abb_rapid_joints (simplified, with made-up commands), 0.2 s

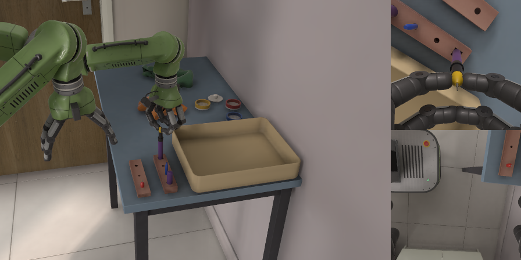R joints -19 -66 84 103 119 155 133, 300 -98 234, 7 12 -99, 100 4 7, 126, tips 18 -74 147, 18 74 147, -18 74 147, -18 -74 147. L joints -14 7 57 33 41 -120 -8, 563 78 115, 0 0 -100, -46 89 0, 6, tips 18 11 130, 18 -10 130, -18 -5 129, -18 6 129. Torso joints 805. Base. Camera 222 -947 789, 33 78 -53, 93 -36 5
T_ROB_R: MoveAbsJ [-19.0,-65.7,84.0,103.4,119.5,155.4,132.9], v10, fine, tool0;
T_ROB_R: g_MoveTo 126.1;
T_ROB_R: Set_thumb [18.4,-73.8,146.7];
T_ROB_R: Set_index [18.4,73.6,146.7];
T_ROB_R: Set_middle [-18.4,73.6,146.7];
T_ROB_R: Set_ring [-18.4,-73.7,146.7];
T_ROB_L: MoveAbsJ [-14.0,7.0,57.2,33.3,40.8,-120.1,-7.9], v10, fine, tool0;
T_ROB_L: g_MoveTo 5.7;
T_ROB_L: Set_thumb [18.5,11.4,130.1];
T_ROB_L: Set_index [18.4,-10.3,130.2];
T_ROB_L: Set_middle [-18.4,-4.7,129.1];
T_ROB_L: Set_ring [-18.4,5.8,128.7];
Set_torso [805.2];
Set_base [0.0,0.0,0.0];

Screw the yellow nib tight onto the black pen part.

T_ROB_R: MoveAbsJ [-19.0,-65.8,84.1,103.5,119.5,155.4,132.9], v10, fine, tool0;
T_ROB_L: MoveAbsJ [-14.3,7.8,55.6,34.4,41.2,-120.7,-19.1], v40, fine, tool0;
T_ROB_L: g_MoveTo 0.0;
T_ROB_L: Set_thumb [18.4,-0.8,122.1];
T_ROB_L: Set_index [18.4,8.7,117.8];
T_ROB_L: Set_middle [-18.4,11.4,117.0];
T_ROB_L: Set_ring [-18.4,-9.8,117.6];
Set_base [0.0,0.1,0.0];
